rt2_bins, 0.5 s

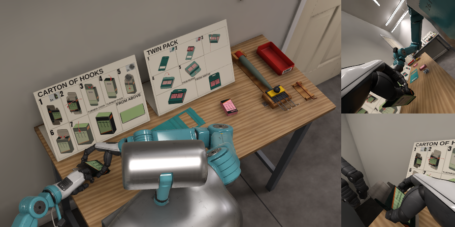R 423 -24 126, -9 70 -71, 99 15 2, 58, tips 15 11 124, 22 83 126, 4 84 125. L 361 33 170, 9 -59 -80, -13 79 -60, 8, tips 15 -35 124, 21 -58 126, 4 -58 125. Base. Camera -318 417 1567, 42 -45 -79, -65 -76 9

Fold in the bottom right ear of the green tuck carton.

0 128 128 128 128 128 128 140 128 128 128 128 128 128 128 128 128 130 120 120 126 131 132 233 128 128 128 128 128 128 128 128 128 128 128 128
